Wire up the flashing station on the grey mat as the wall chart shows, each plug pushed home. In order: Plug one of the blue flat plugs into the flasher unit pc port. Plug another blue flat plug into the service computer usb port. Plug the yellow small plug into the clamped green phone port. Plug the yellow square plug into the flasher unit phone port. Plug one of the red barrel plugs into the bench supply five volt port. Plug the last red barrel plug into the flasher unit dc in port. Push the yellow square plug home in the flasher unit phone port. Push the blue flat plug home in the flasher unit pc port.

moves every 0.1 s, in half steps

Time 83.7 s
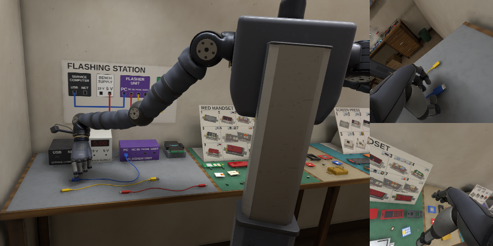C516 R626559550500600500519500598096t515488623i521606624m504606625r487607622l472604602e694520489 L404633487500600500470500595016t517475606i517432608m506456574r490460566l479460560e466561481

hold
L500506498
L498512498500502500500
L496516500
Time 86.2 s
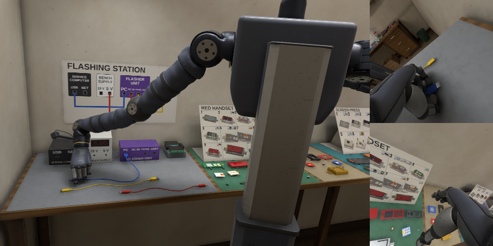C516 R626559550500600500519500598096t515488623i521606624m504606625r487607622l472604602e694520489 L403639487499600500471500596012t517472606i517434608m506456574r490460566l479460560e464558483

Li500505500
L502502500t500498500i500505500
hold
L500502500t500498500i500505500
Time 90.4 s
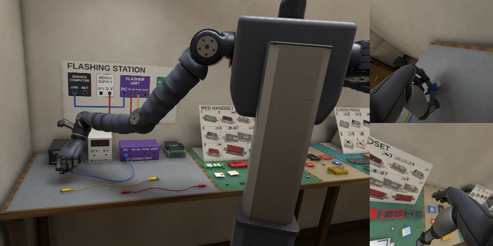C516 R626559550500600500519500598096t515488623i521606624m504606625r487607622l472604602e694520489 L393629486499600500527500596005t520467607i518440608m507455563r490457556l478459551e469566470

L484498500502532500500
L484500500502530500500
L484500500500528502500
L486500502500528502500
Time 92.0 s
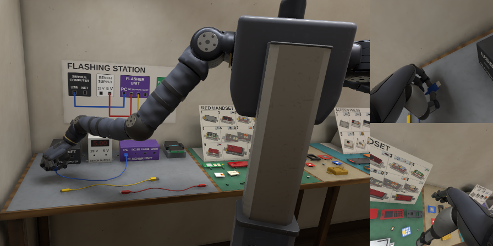C516 R626559550500600500519500598096t515488623i521606624m504606625r487607622l472604602e694520489 L381630487499600503588500547005t519468607i518440608m507455563r490457556l478459551e469565451

L492502504500518500500
L492502502502516500500
L492500502502516502500
L494500502500514502500
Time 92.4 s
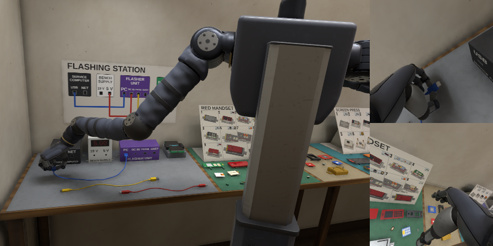C516 R626559550500600500519500598096t515488623i521606624m504606625r487607622l472604602e694520489 L380630488499600504594500535005t519468607i518440608m507455563r490457556l478459551e468564449

L496500502500512500500
L498500500500508500500
hold
hold
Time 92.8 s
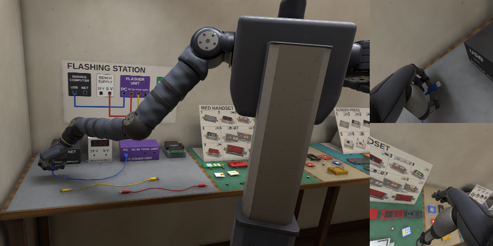C516 R626559550500600500519500598096t515488623i521606624m504606625r487607622l472604602e694520489 L379630488499600503596500529005t519468607i518440608m507455563r490457556l478459551e468564448

L496500512500502500500t499487493
L491500526
L489498536498504498500e479488527
L487500540498506498500
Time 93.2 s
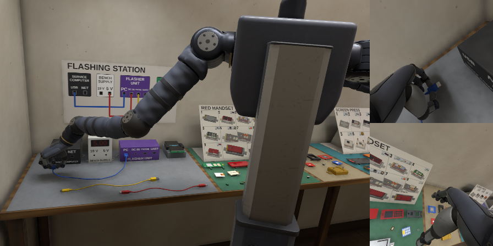C516 R626559550500600500519500598096t515488623i521606624m504606625r487607622l472604602e694520489 L378631492499600503596500528005t519468607i518440608m507455563r490457556l478459551e465562452

L485498544498506500500
L487498546498506500500
L487498544498506500500
L487498540498506500500
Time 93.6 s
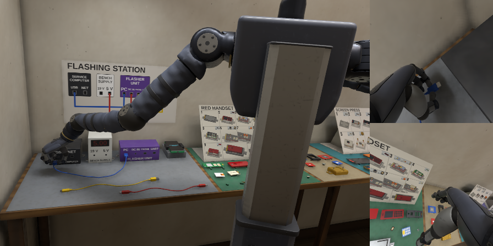C516 R626559550500600500519500598096t515488623i521606624m504606625r487607622l472604602e694520489 L375630502500600502597499523005t518468607i518440608m507455563r490457556l478459551e461560461

L489498536498504500500
L491498528498504500500
L496500516
hold
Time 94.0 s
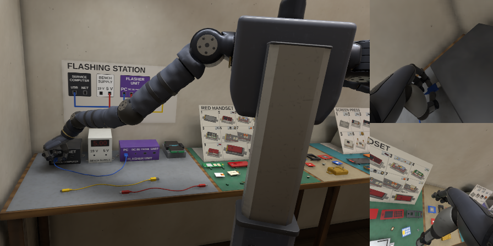C516 R626559550500600500519500598096t515488623i521606624m504606625r487607622l472604602e694520489 L372630509500600500598500520005t518468607i518440608m507455563r490457556l478459551e459557468

hold
hold
hold
hold
hold
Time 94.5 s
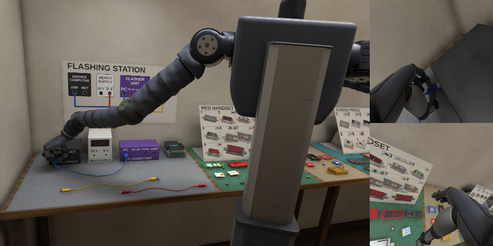C516 R626559550500600500519500598096t515488623i521606624m504606625r487607622l472604602e694520489 L372630509500600500598500520005t518468607i518440608m507455563r490457556l478459551e459557468

L500500502500496502500
L500500504500494502500
L500498504502494502500
L500498504500496502500
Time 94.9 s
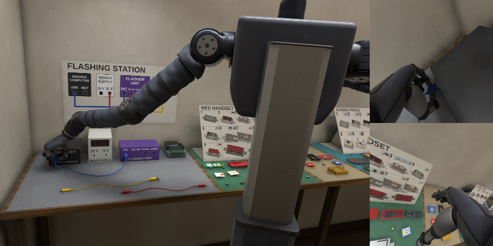C516 R626559550500600500519500598096t515488623i521606624m504606625r487607622l472604602e694520489 L372630510499600501597501523005t518468607i518440608m507455563r490457556l478459551e460558470

L500500502500496502500
L500500502
L500500504
L500498504t499487493i503515491
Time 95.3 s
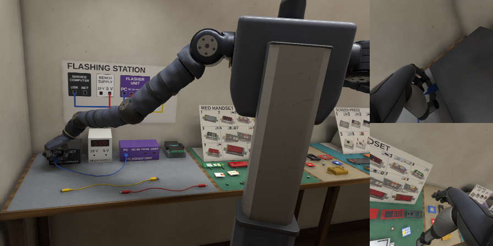C516 R626559550500600500519500598096t515488623i521606624m504606625r487607622l472604602e694520489 L372630510498600500597502525005t518468607i518440608m507455563r490457556l478459551e460557471

L498498504
L498500504
L500500504
L500498502
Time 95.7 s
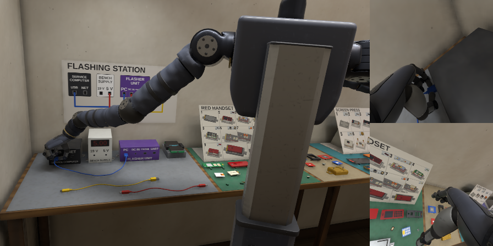C516 R626559550500600500519500598096t515488623i521606624m504606625r487607622l472604602e694520489 L372630511498600500597502525005t517467607i519440608m507455563r490457556l478459551e459557472

L498498504
hold
hold
L502498500
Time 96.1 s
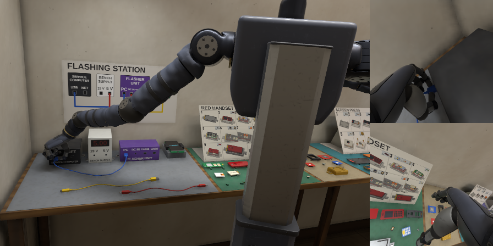C516 R626559550500600500519500598096t515488623i521606624m504606625r487607622l472604602e694520489 L372630511498600500597502525005t516467607i519440608m507455563r490457556l478459551e459557472

L502498496
L502500492
L504500490
L504500492
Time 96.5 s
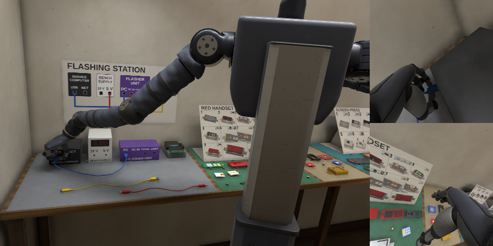C516 R626559550500600500519500598096t515488623i521606624m504606625r487607622l472604602e694520489 L372630510498600501597502525005t516467607i519440608m507455563r490457556l478459551e460558470

L502500492
hold
Lt503487494
hold
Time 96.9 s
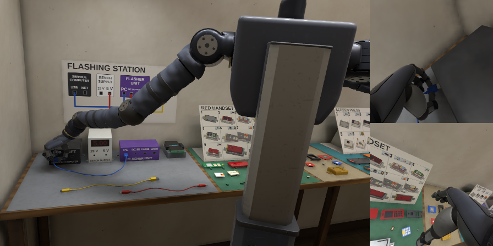C516 R626559550500600500519500598096t515488623i521606624m504606625r487607622l472604602e694520489 L372630509498600500597502525005t517468607i519440608m507455563r490457556l478459551e460558469

hold
hold
hold
L500500500500498502500
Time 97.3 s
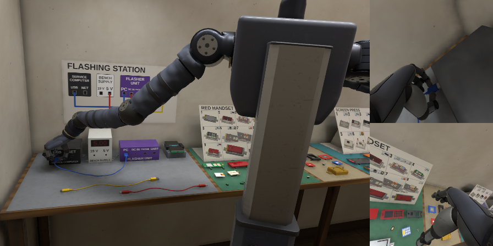C516 R626559550500600500519500598096t515488623i521606624m504606625r487607622l472604602e694520489 L372630509498600500597502525005t518468607i519440608m507455563r490457556l478459551e460558469

L500500500500496502500
L502500502500494502500
L500498502500494502500
L500500502500496502500
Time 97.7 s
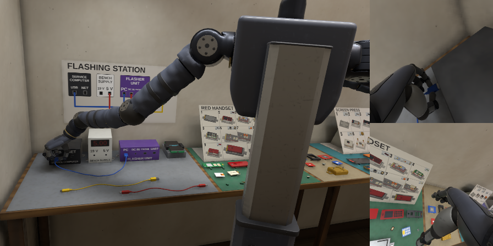C516 R626559550500600500519500598096t515488623i521606624m504606625r487607622l472604602e694520489 L372630509496600500596503529005t518468607i519440608m507455563r490457556l478459551e460558470

L500498502500496502500
hold
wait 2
L500500500
L500502502
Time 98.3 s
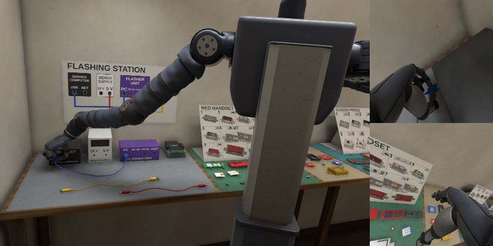C516 R626559550500600500519500598096t515488623i521606624m504606625r487607622l472604602e694520489 L372630510496600500595504530005t518468607i519440608m507455563r490457556l478459551e460558471

L498500504
L498500504
L500500504
L500500504
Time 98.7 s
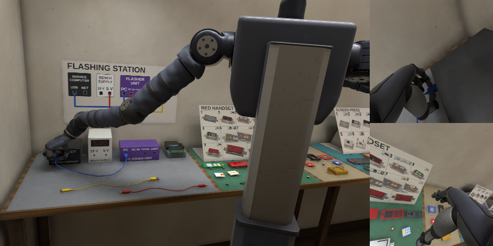C516 R626559550500600500519500598096t515488623i521606624m504606625r487607622l472604602e694520489 L372630510496600500595504530005t518468607i519440608m507455563r490457556l478459551e460558472

L498500504
L498498504
L498498504
L498498506
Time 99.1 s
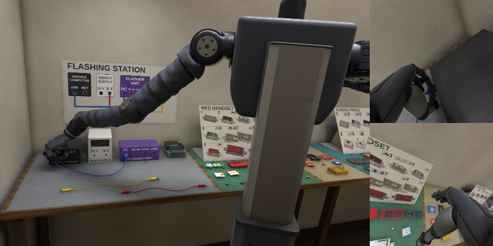C516 R626559550500600500519500598096t515488623i521606624m504606625r487607622l472604602e694520489 L372630511496600500595504530005t518468607i519440608m507455563r490457556l478459551e460557473

hold
hold
L500500500
hold
hold
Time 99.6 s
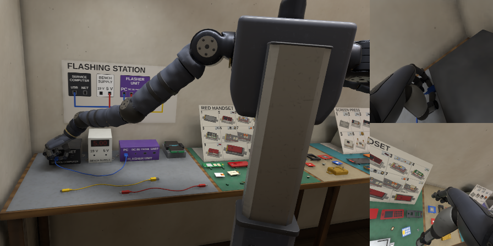C516 R626559550500600500519500598096t515488623i521606624m504606625r487607622l472604602e694520489 L372630511496600500595504530005t517468607i519440608m507455563r490457556l478459551e460557473

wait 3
L500498502
L500498504
L500498508
hold
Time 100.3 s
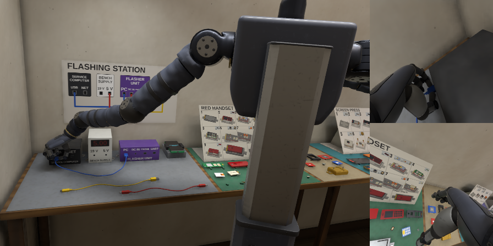C516 R626559549500600500519500598096t515488623i521606624m504606625r487607622l472604602e694520489 L372630511496600500595504530005t517468607i519440608m507455563r490457556l478459551e460557474

L498498508
hold
L498498508
hold
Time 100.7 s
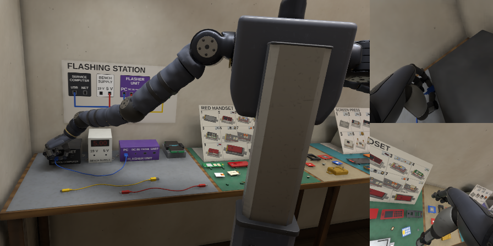C516 R626559549500600500519500598096t515488623i521606624m504606625r487607622l472604602e694520489 L371630512496600500595504531005t517468607i519440608m507455563r490457556l478459551e460557474

L498498510
hold
hold
hold
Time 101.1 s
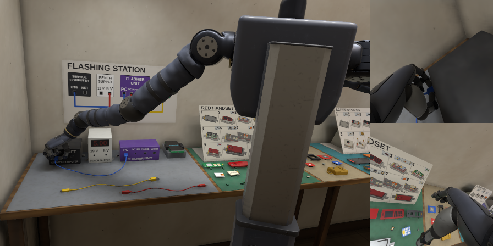C516 R626559549500600500519500598096t515488623i521606624m504606625r487607622l472604602e694520489 L371630512496600500595504530005t516468607i519440608m507455563r490457556l478459551e459557475

hold
hold
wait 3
L500498510
L498498512
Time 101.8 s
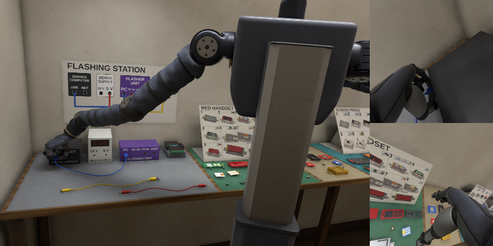C516 R626559549500600500519500598096t515488623i521606624m504606625r487607622l472604602e694520489 L371630512496600500595504531005t516468607i519441608m507455563r490457556l478459551e459556475

hold
L498500512
hold
L500498512502500500500t505487493
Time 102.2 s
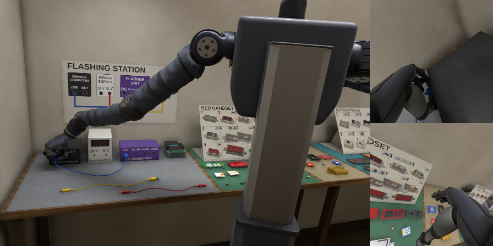C516 R626559549500600500519500598096t515488623i521606624m504606625r487607622l472604602e694520489 L371630513496600500595504531005t515468607i519441608m507455563r490457556l478459551e459556476

L498498514
hold
hold
L498498512
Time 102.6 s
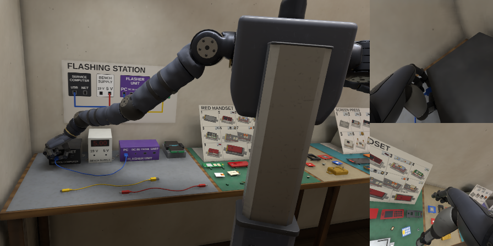C516 R626559549500600500519500598096t515488623i521606624m504606625r487607622l472604602e694520489 L371630513496600500595504531005t516468607i519441608m507455563r490457556l478459551e459556477

L498498512
L498498512
L498498512
L498498512
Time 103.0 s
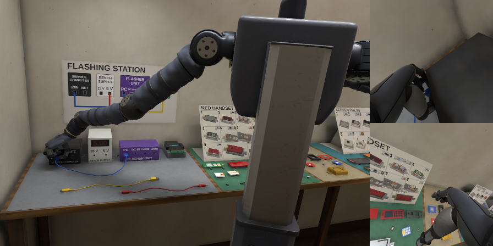C516 R626559549500600500519500598096t515488623i521606624m504606625r487607622l472604602e694520489 L371630514496600500595504531004t517467606i519441608m507455563r490457556l478459551e459555477

L498496514
hold
hold
hold
hold
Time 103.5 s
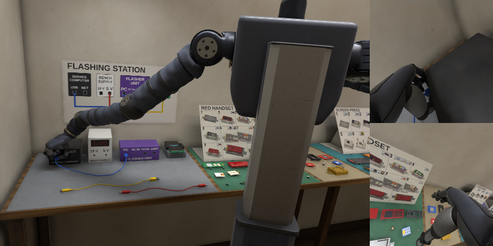C516 R626559549500600500519500598096t515488623i521606624m504606625r487607622l472604602e694520489 L371630514496600500595504531004t517467607i519441608m507455563r490457556l478459551e459555478

L500498504
hold
L500498504
L502498502
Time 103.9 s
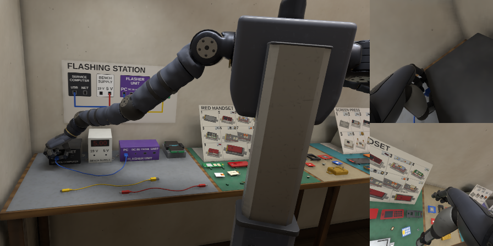C516 R626559549500600500519500598096t515488623i521606624m504606625r487607622l472604602e694520489 L371630514496600501595504530004t517467607i519441608m507455563r490457556l478459551e459556477

L502498500
hold
hold
Lt502493497i501507496
Lt499500500i500501500
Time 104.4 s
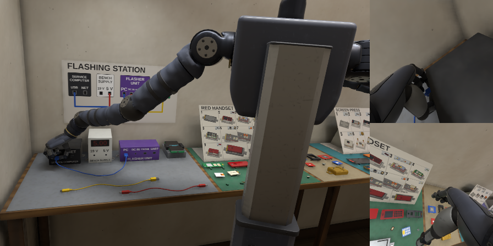C516 R626559550500600500519500598096t515488623i521606624m504606625r487607622l472604602e694520489 L371630514496600501595504530004t518468607i519441608m507455563r490457556l478459551e459556476

L500498502t500502500i500499500
Lt500503501i500498500
Lt501504500i500497499
hold
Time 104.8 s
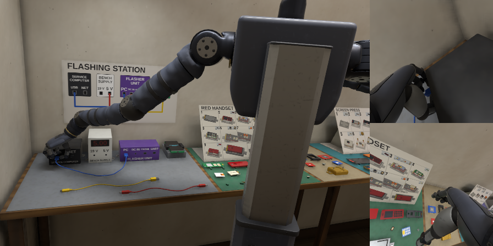C516 R626559550500600500519500598096t515488623i521606624m504606625r487607622l472604602e694520489 L371630514496600501595504530010t518472607i518437608m507455563r490457556l478459551e459556477

Lt500501499i500497500m500500502r500501501l500501501
Li499498500m500501506r500500503
Lm500500506r500502506l501502505
Lt500499500m500500506r500501503l501501504
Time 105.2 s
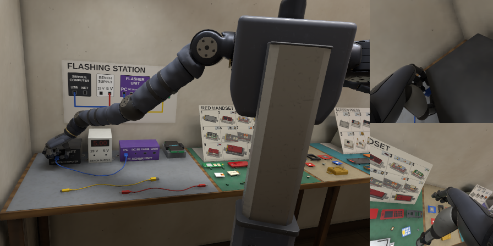C516 R626559550500600500519500598096t515488623i521606624m504606625r487607622l472604602e694520489 L371630514496600501595504531011t518472606i518435608m507456569r490459561l478461554e459556477

L502500496m500501505r500503504
L504500490500500498500m500501504r500502503l500500502
L504500484r500501503
L507502478500502496500l500500502
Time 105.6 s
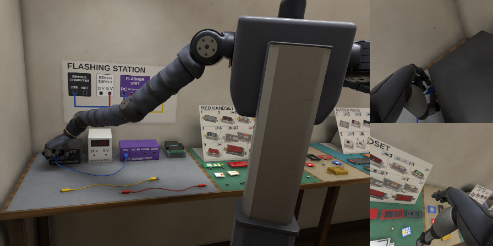C516 R626559550500600500519500598096t515488623i521606624m504606625r487607622l472604602e694520489 L372630511497600501595503530010t518471607i517435608m507457573r490461564l478461557e459557474

L507502478502502496500r500499502
L505500480502502496500l501500502
L504500486m500500501
hold
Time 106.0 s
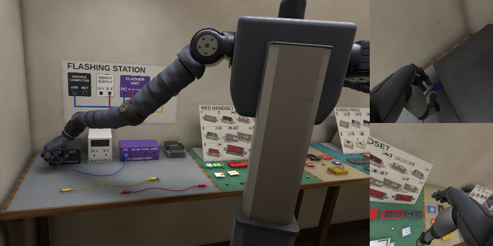C516 R626559550500600500519500598096t515488623i521606624m504606625r487607622l472604602e694520489 L373630508500600502596500529010t518471607i517435608m507457574r490460566l479461559e460558469

Ll500500501
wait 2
Lt500495500i501505500
hold
Li501505500
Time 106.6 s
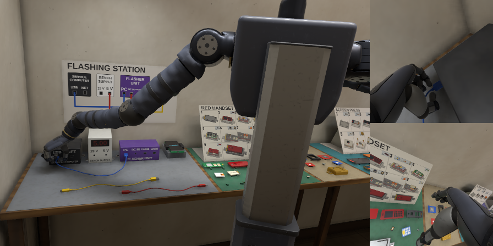C516 R626559550500600500519500598096t515488623i521606624m504606625r487607622l472604602e694520489 L373630508500600502596500529005t518468607i518439608m507457574r490460566l479461560e460558469

Li500505500
Lt499499500i500505500
Lt499498500i500505500
Lt500497500i501505500
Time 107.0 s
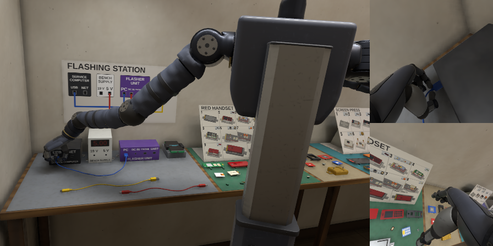C516 R626559550500600500519500598096t515488623i521606624m504606625r487607622l472604602e694520489 L373630508500600502596500529000t517465607i519445608m507457574r490460566l479461560e460558469

Lt500497500i500505500
Lt500499500i500502500
Lt501497497i501504497m500500499r500500499l500500499
Lt501492495i502508495m500500497r500500497l500500497
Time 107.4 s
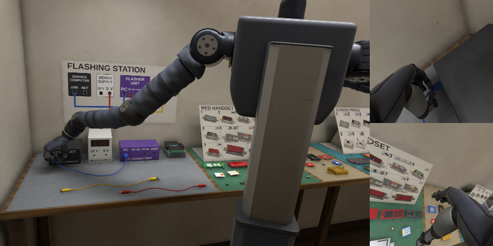C516 R626559550500600500519500598096t515488623i521606624m504606625r487607622l472604602e694520489 L373630508500600502596500529000t517464607i519447608m507457574r490460566l478461560e460558469

Lt501489494i502510493l501500497
Lt501490495m500500497r500500497
Li501510494m500500497r500500497l501499498
Lt502491495m500500497l501499498
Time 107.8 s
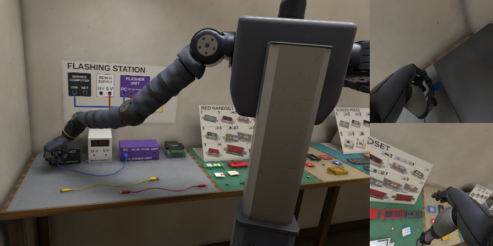C516 R626559550500600500519500598096t515488623i521606624m504606625r487607622l472604602e694520489 L373630508500600502596500529000t517462605i520448607m507457570r490460562l479460556e460558469

Lt502494497i501507496m500500497r500500497l500500498
Lt501496498i501505497m500500497l500500498
L498500504t501494497i501507496m500500497r500499497l500500498
L498500510t501493496m500500497l500499498
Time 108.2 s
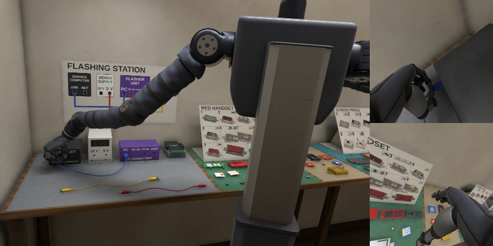C516 R626559549500600500519500598096t515488623i521606624m504606625r487607622l472604602e694520489 L373630508500600502596500529000t517463606i519449608m507457566r490460559l479460553e460558469

L498500512t502494497r500499498l500499498
L496498512t502495498i501505497m500499498r499499499
L496498514t502496499i501504498m500499501r499499500l500500501
L496498516i501505497m500500503r500500502
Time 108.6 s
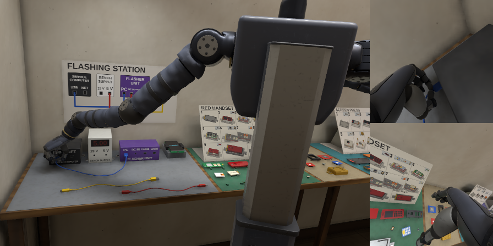C516 R626559549500600500519500598096t515488623i521606624m504606625r487607622l472604602e694520489 L372631508500600502596500529000t516463606i519448608m507456564r490458557l478459552e460558471

Lt502495498l501501502
L498498514t502494497i501506496r500500502
L498498516i501507496
L495498518t503493496i502508495
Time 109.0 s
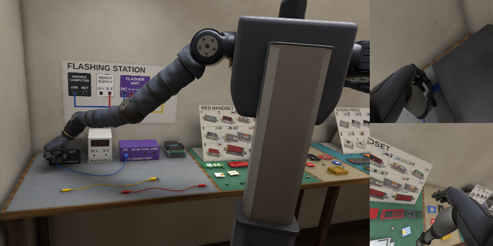C516 R626559549500600500519500598096t515488623i521606624m504606625r487607622l472604602e694520489 L372631509500600501596500530000t516462606i519448608m507456567r490459559l479460554e459557472

hold
L495496518t503492496i502509495m500499499r500499499l500499499
hold
L497496518t503491495i502510493m500499498r500499498
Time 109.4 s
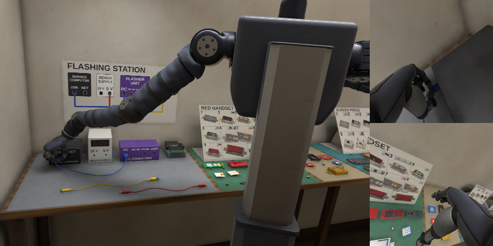C516 R626559549500600500519500598096t515488623i521606624m504606625r487607622l472604602e694520489 L372631509500600501595500530000t516462606i519448609m507455566r490458559l479459553e459557472

Lt503490495i502511493l500500499
L497498520
Lt503489494i502512492m500500499r500500498l500499499
hold
hold
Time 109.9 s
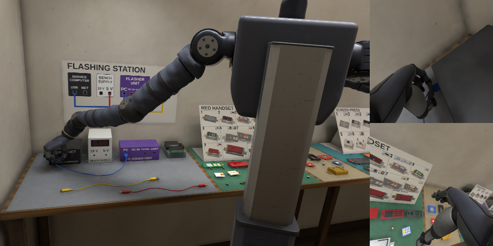C516 R626559549500600500519500598096t515488623i521606624m504606625r487607622l472604602e694520489 L372631509500600501595500530000t516462606i520448609m507455564r490457557l478458552e459557473

L500500508500500500500t503491495i502510493
L500496512t502498498i500500497m500501504r500500503l501502502
L500498510500502500500t502507501i499489499m499501507r500503505l501503504
L502496508502502502500t501511500i498486499m499501505r500502505l500501504
